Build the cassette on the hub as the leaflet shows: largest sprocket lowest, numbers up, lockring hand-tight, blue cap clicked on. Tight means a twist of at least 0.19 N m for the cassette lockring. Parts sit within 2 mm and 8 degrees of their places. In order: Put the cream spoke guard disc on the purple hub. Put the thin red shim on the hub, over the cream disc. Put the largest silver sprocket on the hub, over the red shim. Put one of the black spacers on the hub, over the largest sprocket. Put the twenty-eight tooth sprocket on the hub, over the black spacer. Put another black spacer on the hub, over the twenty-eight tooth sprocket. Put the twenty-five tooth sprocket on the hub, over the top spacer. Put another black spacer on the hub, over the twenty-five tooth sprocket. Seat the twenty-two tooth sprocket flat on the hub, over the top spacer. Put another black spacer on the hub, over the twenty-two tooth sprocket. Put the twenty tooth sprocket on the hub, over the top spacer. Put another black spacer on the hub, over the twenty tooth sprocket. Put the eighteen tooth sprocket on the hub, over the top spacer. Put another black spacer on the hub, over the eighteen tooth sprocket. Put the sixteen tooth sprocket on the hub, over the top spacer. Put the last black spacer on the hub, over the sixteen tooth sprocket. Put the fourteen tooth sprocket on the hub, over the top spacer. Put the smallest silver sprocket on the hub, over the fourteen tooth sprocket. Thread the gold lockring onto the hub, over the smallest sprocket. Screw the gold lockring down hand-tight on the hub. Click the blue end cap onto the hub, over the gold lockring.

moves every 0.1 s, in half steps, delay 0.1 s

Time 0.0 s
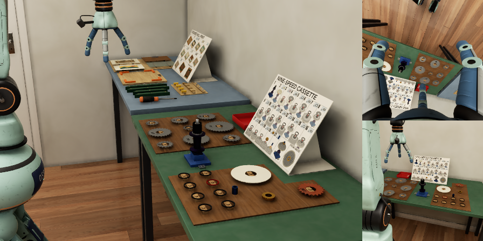C520 R436581640501600500489500599142t500418647i571541647m429541647e357513604

hold
B503501502
B512502508
B524505516
B536508524
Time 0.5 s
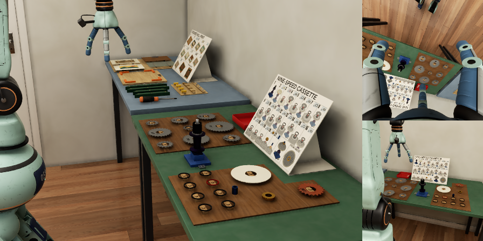C520 R439580643501600500487500599142t500418647i571541647m429541647e362513606

B546510531
B555512537
B560514540
B562515542
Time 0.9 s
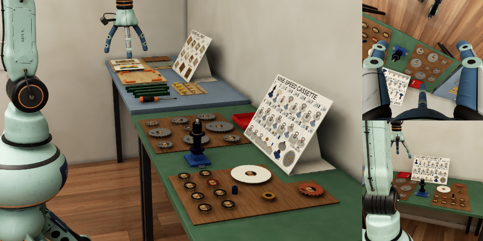C520 R458581660501600500476500597142t500418647i571541647m429541647e384513614

B563515543
B561514542
B557513540
B550512535
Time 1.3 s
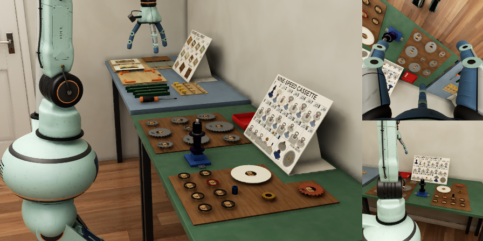C520 R476581682501600500464500593142t500418647i571541647m429541647e408513628

B542510529
B533507522
B521504514
B509502506
